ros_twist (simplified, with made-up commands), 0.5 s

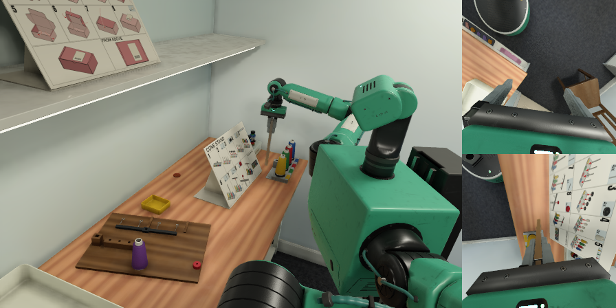R 139 -773 311, 0 0 -100, 92 -38 0, 12. L 433 488 427, 0 0 -100, 0 100 0, 110. Base. Camera 491 679 881, -11 -89 -43, -99 8 8

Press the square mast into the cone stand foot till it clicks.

right_twist: {linear: {x: -0.116, y: -0.217, z: -0.001}, angular: {x: 0.01, y: 0.00, z: -0.08}}
right_gripper: {position: 0.000}
left_twist: {linear: {x: 0.000, y: -0.001, z: 0.000}, angular: {x: 0.00, y: 0.00, z: 0.00}}
left_gripper: {position: 0.110}
cmd_vel: {linear: {x: 0.000, y: 0.000}, angular: {z: 0.000}}
